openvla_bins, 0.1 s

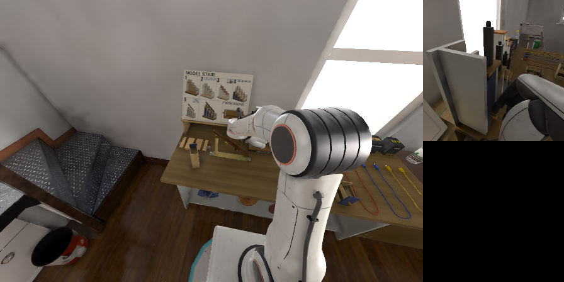R 259 -18 875, 4 21 98, 100 4 -5, 36, tips 22 27 177, 21 106 178, 9 62 105, -14 57 94, -30 55 84. Base. Camera 718, 0 -70 -71

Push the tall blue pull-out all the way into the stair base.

128 128 128 128 128 128 67 128 128 128 128 128 128 128 128 128 128 128 128 128 128 128 128 128 128
